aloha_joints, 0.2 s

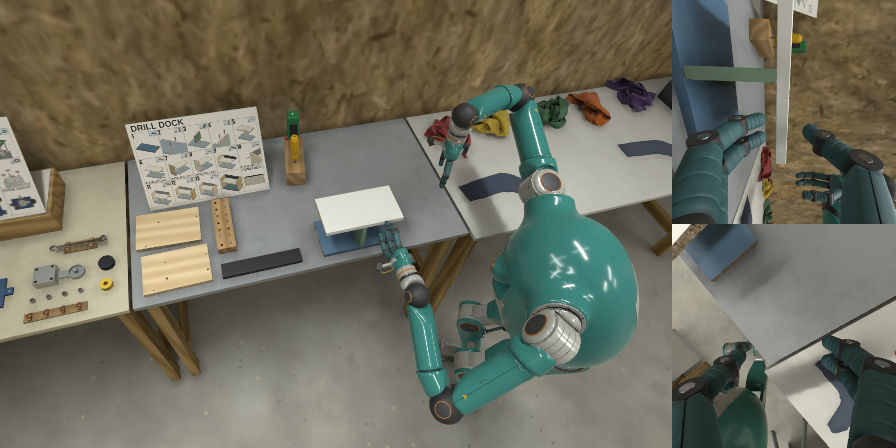R joints 122 101 -68 126 -61 98 -34, 375 -288 200, -2 4 -100, 0 -100 -4, 84, tips 0 -51 146, 12 49 147, -12 50 147. L joints 55 42 -33 123 -145 26 15, 518 -47 138, 53 -85 -2, -1 -3 100, 40, tips 0 29 145, 12 -28 146, -12 -27 147. Torso joints 372. Base. Camera 561 758 1235, 9 -58 -81, -97 -24 7
[0.962, 0.727, -0.581, 2.152, -2.528, 0.450, 0.270, 0.31, 0.000, 0.029, 0.145, 0.012, -0.028, 0.146, -0.012, -0.027, 0.147, 2.137, 1.761, -1.192, 2.196, -1.068, 1.708, -0.590, 0.66, 0.000, -0.051, 0.146, 0.012, 0.049, 0.147, -0.012, 0.050, 0.147, 0.372, 0.000, 0.000, 0.000]

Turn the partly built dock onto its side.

[0.962, 0.727, -0.581, 2.152, -2.528, 0.450, 0.270, 0.32, 0.000, 0.029, 0.145, 0.012, -0.028, 0.146, -0.012, -0.028, 0.147, 2.138, 1.761, -1.189, 2.196, -1.091, 1.728, -0.591, 0.67, 0.000, -0.051, 0.146, 0.012, 0.050, 0.147, -0.012, 0.050, 0.147, 0.372, 0.000, 0.000, 0.000]
